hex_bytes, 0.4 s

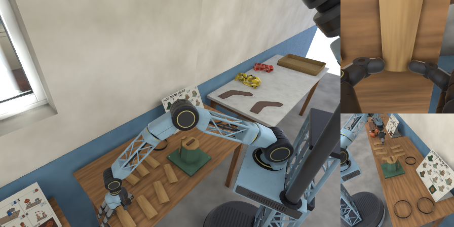R -264 1119 620, 0 100 0, -79 0 -61, 41, tips 0 -34 158, 30 112 168, 0 30 160, -30 106 171. Base. Camera 1130, 1 59 81, 100 -2 0

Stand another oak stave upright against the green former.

8107F87C6800800800D418007F68058007EA80980080C8048007B1822800800800
